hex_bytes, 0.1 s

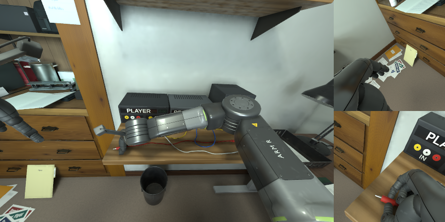R -180 409 333, -33 94 -9, -28 -1 96, 1, tips 18 35 106, 19 58 108, 6 43 74, -10 41 66, -21 39 60. L -343 201 197, 4 98 17, 98 0 -18, 96, tips 15 12 123, 21 -106 124, 4 -106 125, -13 -107 122, -28 -104 102. Base. Head -20 22. Camera 405, 3 51 86, 100 -6 0

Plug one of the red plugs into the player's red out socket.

800800800800800800FFF8008357E98027D37EA8017FF7E48008007E67FD8007E6800800800800800800000800800800800800800800800800800800800800800800800800800800800
